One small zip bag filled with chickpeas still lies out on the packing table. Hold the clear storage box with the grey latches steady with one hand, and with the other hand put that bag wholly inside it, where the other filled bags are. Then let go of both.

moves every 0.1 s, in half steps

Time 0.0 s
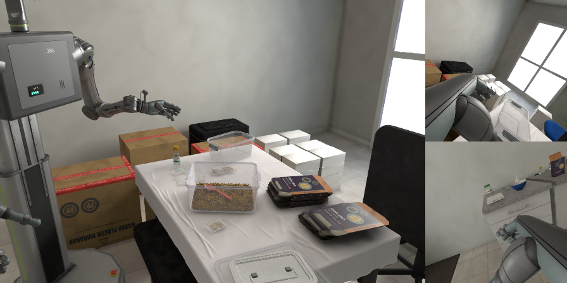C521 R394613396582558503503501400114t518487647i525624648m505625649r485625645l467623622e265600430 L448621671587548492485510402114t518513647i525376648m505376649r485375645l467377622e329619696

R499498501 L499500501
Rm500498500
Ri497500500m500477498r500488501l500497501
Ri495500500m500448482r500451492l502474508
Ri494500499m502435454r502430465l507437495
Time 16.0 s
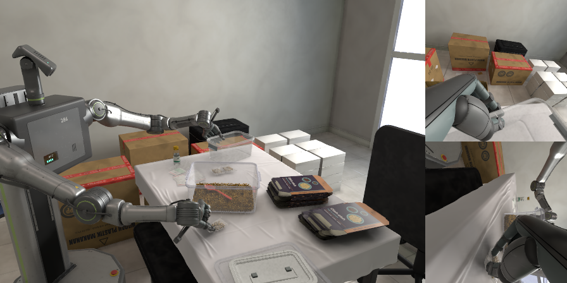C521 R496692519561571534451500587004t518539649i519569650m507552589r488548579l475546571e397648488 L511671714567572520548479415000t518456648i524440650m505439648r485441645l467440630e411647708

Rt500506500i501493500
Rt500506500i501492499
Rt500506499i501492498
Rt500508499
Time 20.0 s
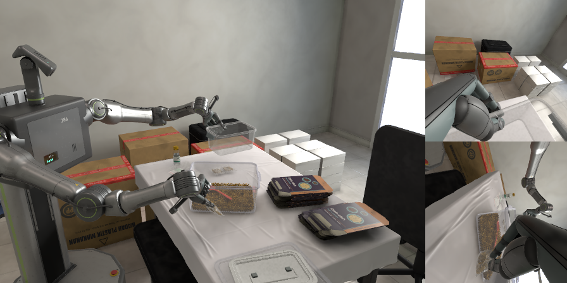C521 R495667521559575531458496590000t515544649i520562650m508554575r488551567l474550560e398645487 L514651704569571508532479408000t518456648i524440649m505439648r485441645l467440630e414636711

hold
hold
hold
hold
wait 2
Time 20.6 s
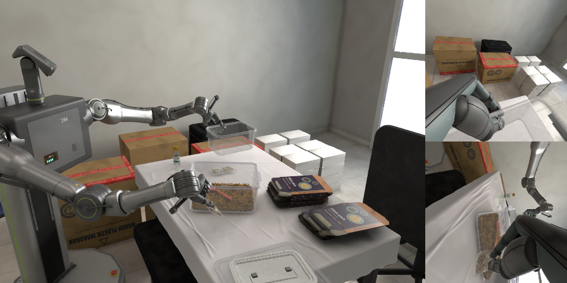C521 R495667521559575531458496590000t516543649i520562650m508554575r488551567l474550560e398645487 L514651704569571508532479408000t518456648i524440649m505439648r485441645l467440630e414636711

hold
hold
hold
hold
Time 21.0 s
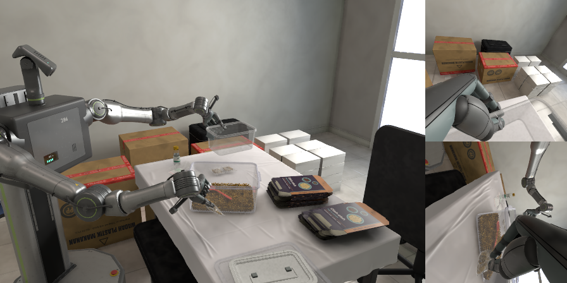C521 R495667521559575531458496590000t516544649i520562650m508554575r488551567l474550560e398645487 L514651704569571508532479408000t518456648i524440649m505439648r485441645l467440630e414636711

hold
hold
hold
hold
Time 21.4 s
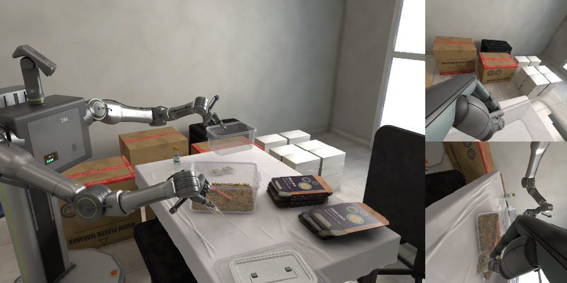C521 R495667521559575531458496590000t515543649i520562650m508554575r488551567l474550560e398645487 L514651704569571508532479408000t518456648i524440649m505439648r485441645l467440630e414636711

hold
hold
hold
hold
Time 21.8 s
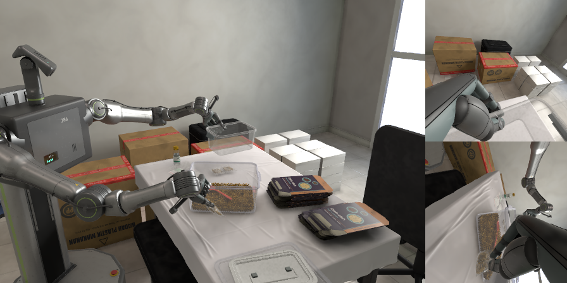C521 R495667521559575531458496590000t515543649i520562650m508554575r488551567l474550560e398645487 L514651704569571508532479408000t518456648i524440649m505439648r485441645l467440630e414636711

hold
hold
hold
hold
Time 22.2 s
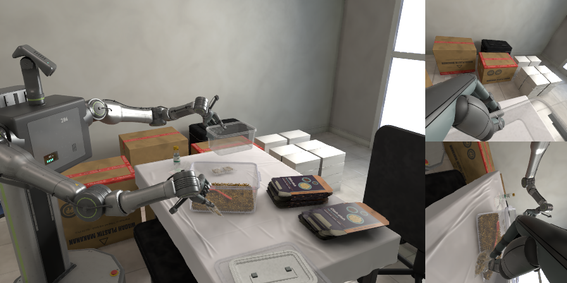C521 R495667521559575531458496590000t515544649i520562650m508554575r488551567l474550560e398645487 L514651704569571508532479408000t518456648i524440649m505439648r485441645l467440630e414636711

hold
hold
hold
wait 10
R497490500 L501482487499508499500
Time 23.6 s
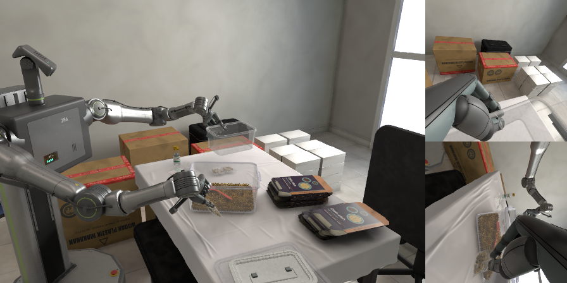C521 R495667521559575531458496590000t516543649i520562650m508554575r488551567l474550560e398645487 L514651704569571508532479408000t518456648i524440649m505439648r485441645l467440630e414636711

R496480502 L505466472499516499500
R494468503 L510444452497530497500
R492456506 L515430437498540496500
R490444507501502501500 L516426427496546496500
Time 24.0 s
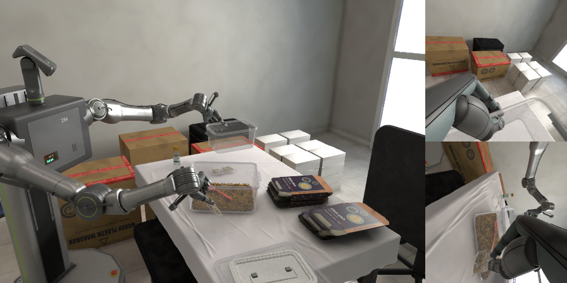C521 R495663521559575531458496590000t516543649i520562650m508554575r488551567l474550560e398644487 L516644698570571498520478404000t518456648i524440649m505439648r485441645l467440630e415631712

R490434510 L515428423496550496500
R492428512502506504500 L513436422496550496500
R492426512502506507500 L512442420497550497500
R492424512502508507500 L510450419497550497500
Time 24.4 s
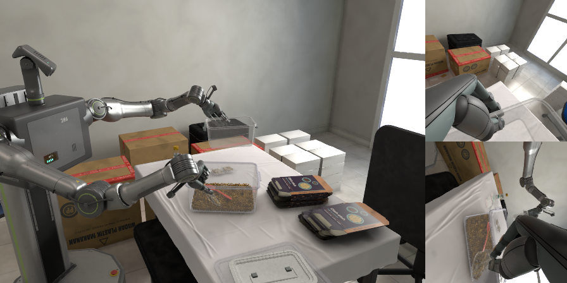C521 R494654523559575530459495591000t516543649i520562650m508554575r488551567l474550560e400640487 L518635686569570480496477403000t518456648i524440649m505439648r485441645l467440630e415624714

R490424510502508507500 L510454416499552499500
R490424510502510507500 L509462415499552499500
R490424510503510508500 L506468415499552499500
R492422512503510508500 L505474414499550499500
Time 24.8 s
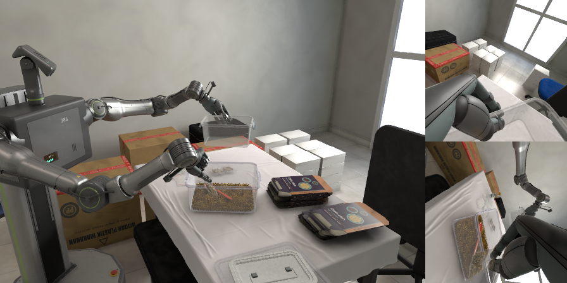C521 R493640525556578527465492593000t515544649i520561650m508554575r488551567l474550560e402635487 L520628669559569459465476409000t518456648i524440649m505439648r485441645l467440630e416621713

R492424512502510510500 L503478415499550499500
R492424512502512510500 L502484414499550499500
R492424512502512510500 L503488412499550499500
R492422512503512511500 L503492412497550500500
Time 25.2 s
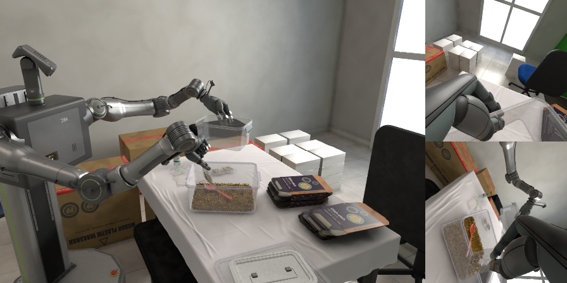C521 R492628527553581525472490595000t514544649i520561650m508554575r488551567l474550560e404628487 L521625654546569444441476423000t518456648i524440649m505439648r485441645l467440630e419622711

R492422512503512511500 L502494411499550501500i500511496r500504498
R492424512503512511500 L502494411500550500500
R492424512503512508500 L500496409499550499500
R489424512503512508500 L502496408499550499500
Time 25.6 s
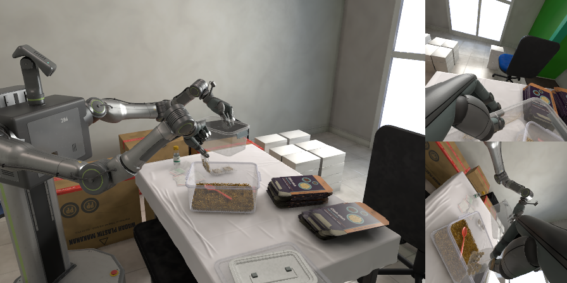C521 R491616529549584522479486597000t514544649i520561650m508554575r488551567l474550560e406619487 L521625639528569433421476443000t518456648i525440650m505439648r485441645l467440630e425626704

R490424513502512510500 L500496407499550499500
R489424514503512511500 L502496405500550500500
R491424516503512511500 L502496402500548500500
R489426517502512510500 L501496400500548500500
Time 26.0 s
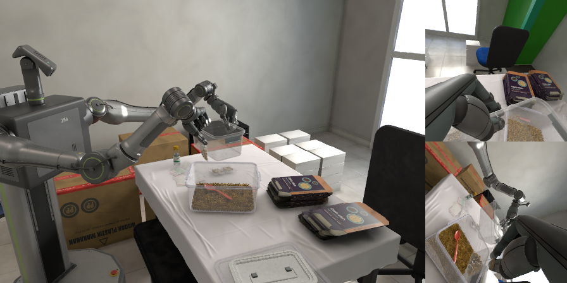C521 R490604531546587520487484598000t515544649i520561650m508554575r488551567l474550560e407610488 L521625624508569428409476467000t518457648i525440650m505439648r485441645l467440630e433631694

R489428520502512510500 L501496397499548499500
R488428524502510510500 L501496391497550500500
R487430529503510508500 L501496388499550501500
R484436537503510508500 L501494380500550500500
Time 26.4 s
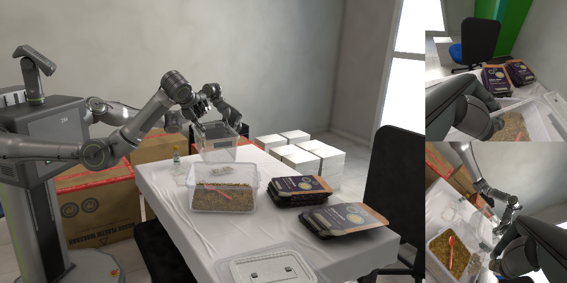C521 R489592535542589518494482598000t515544649i520561650m508554575r488551567l474550560e408600491 L521625606487569429403476495000t518456648i525440650m505439648r485441645l467440630e442634678

R483444544503510508500 L502494373500548500500
R482464557503510508500 L500496363500546500500
R481488567503510508500 L500496360500542500500
R488528571502510507500 L499496356500530500500
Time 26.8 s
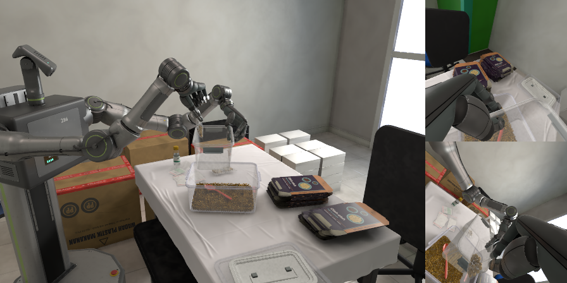C521 R486586543538591517501481598000t515544649i520561650m508554575r488551567l474550560e409596496 L520625585468569435405476521000t518457648i525440650m505439648r485441645l467440630e451634656

R498562567502510507500 L498496360
R511598552 L495496380
R521620536502504504500 L495496407
R525634523 L496496444
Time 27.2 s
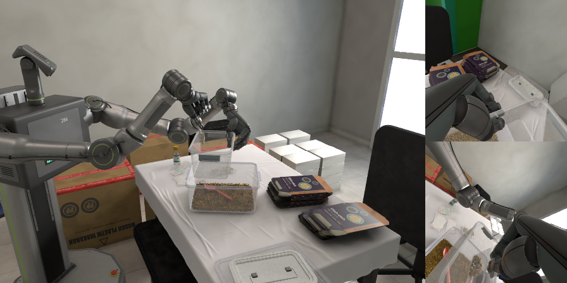C521 R488599553536592516506480598000t515544649i520561650m508554575r488551567l474550560e409607503 L520625564463569437407476528000t518456648i525440650m505439648r485441645l467440630e454633638

R526636516500500500500
R524630515
R523618514
R517596511
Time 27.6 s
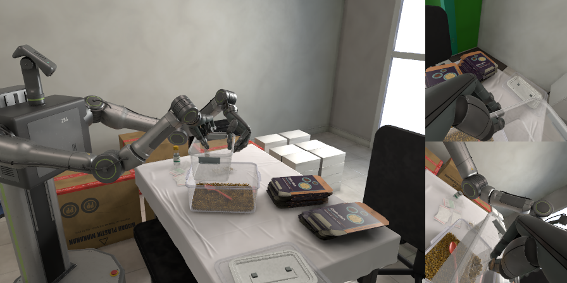C521 R493621556535592516506480598000t515544649i520561650m508554575r488551567l474550560e408621507 L520625561464569437407476527000t518456648i525440650m505439648r485441645l467440630e454633635

R513574507
R509552503
R506538503
R503524500
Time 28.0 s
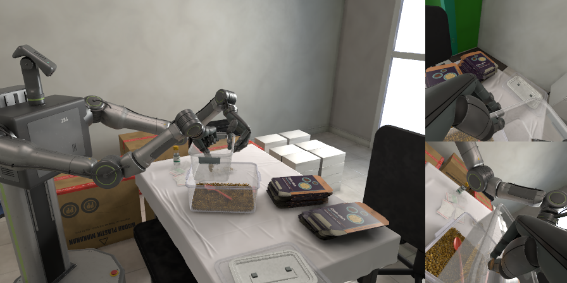C521 R495632557535592516506480598000t516544649i520561650m508554575r488551567l474550560e407626509 L520625561464569437407476527000t518457648i525440650m505439648r485441645l467440630e454633635

hold
hold
hold
hold
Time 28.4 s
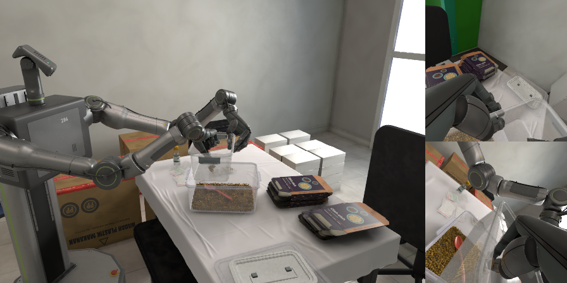C521 R496634557535592516506481598000t517544649i520561650m508554575r488551567l474550560e406627509 L520625561464569437407476527000t518457648i525440650m505439648r485441645l467440630e454633635

hold
Rt502515495i502487495
R494494500t502508497i501495498m500499503r500499502l501499502
Rt501496499i499509500m500498509r500498507l501498507
R494492500t500488499i498517500m499500510r500499507l501496507
R493484499t500486500i498519500m499501508r500499505l501498508
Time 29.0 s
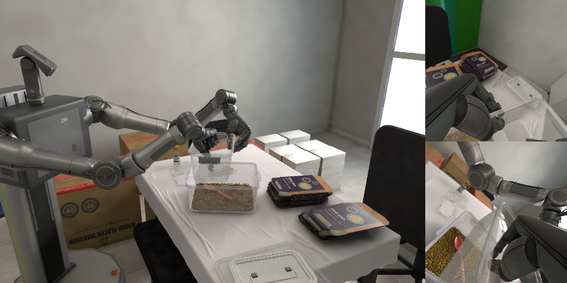C521 R495634557535592516506481598001t518541648i519568649m508552582r488549572l474547566e406627509 L520625561464569437407476527000t518457648i525440650m505439648r485441645l467440630e454633635

R490474496t500490500i499512500m500500506r500500502
R487458493r500500502
R483446492m500499502r500500502
R479424491r500500502
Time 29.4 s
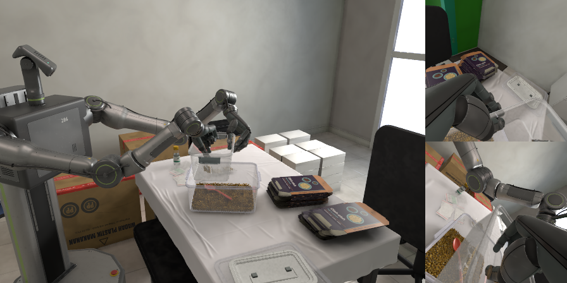C521 R494629557535592516506481598017t518531648i518580649m508552588r488549576l475546570e407625508 L520625561464569437407476527000t518457648i525440650m505439648r485441645l467440630e454633635

R474404489r500500502
R470388488r500499502
R470384488t500501500
R473400488r500499501
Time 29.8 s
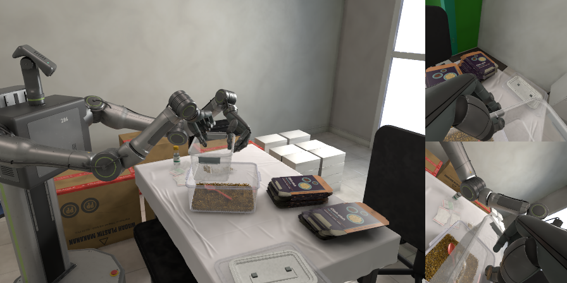C521 R490612555536592516506481598017t518531648i518580649m507552588r488548578l475546571e409616505 L520625561464569437407476527000t518456648i525440650m505439648r485441645l467440630e454633635

R479422491
R487456493
R493478496
hold
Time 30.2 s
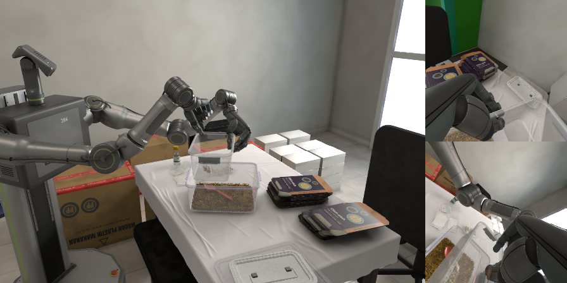C521 R488603554536592516506481598016t518532648i518580649m507552588r488548578l475546571e409610504 L520625561464569437407476527000t518457648i525440650m505439648r485441645l467440630e454633635

hold
hold
L496496521
L496496548
L498496589
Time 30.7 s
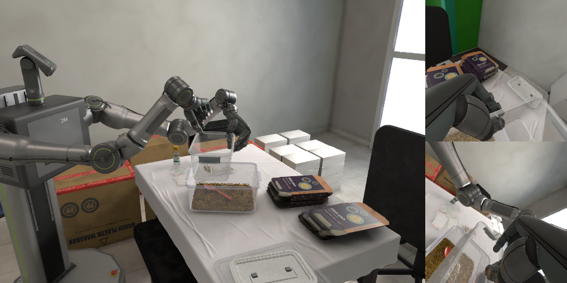C521 R488602554535592516506480598016t518532648i518580649m507552588r488548578l475546571e409609504 L520625564464569437407476527000t518457648i525440650m505439648r485441645l467440630e454633638

L496496618500498500500
L495496639500486500500
L493496645500472500500
L491498643501460501500t501480493i499512495r501504498
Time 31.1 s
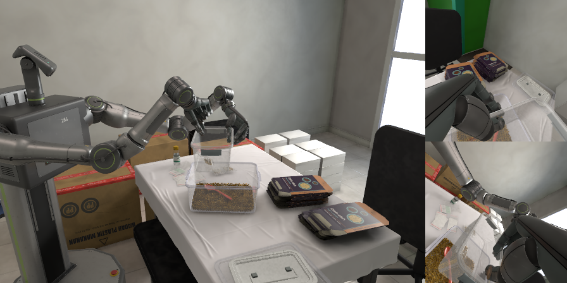C521 R488602554535592516506480598016t518532648i518580649m507552588r488548578l475546571e409609504 L520625585468569435405477521000t518456648i525440650m505439648r485441645l467440630e450634656

L491498637501452501500
L491498629500450503500
L491496621499450501500
L489496613500450500500
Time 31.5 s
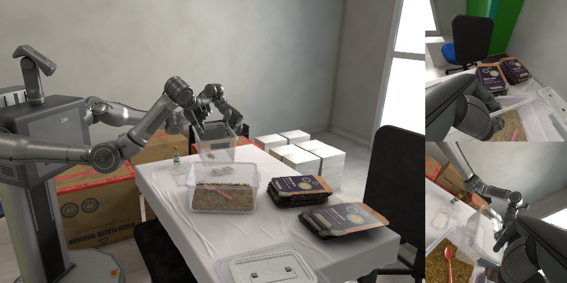C521 R488602554535592516506480598016t518532648i518580649m507552588r488548578l475546571e409609504 L520625606487569429403476494000t518457648i526440649m505439648r485441645l467440630e442634678

L490496609500450500500
L492496605500450500500
L490496601500452500500
L491498596500450500500
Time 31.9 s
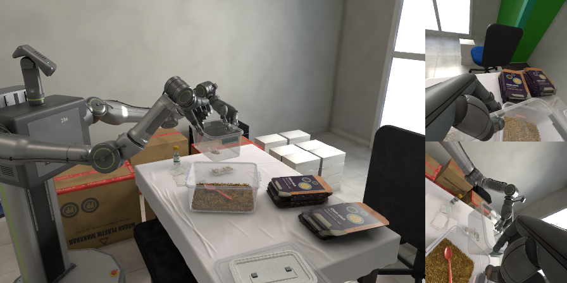C521 R488602554535592516506480598016t518532648i518580649m507552588r488548578l475546571e409609504 L520625624508569428409476467000t518457648i526440649m505439648r485441645l467440630e432631695

L490498595501450501500
L491498594501450501500
L493496592501450501500
L491496591500450500500
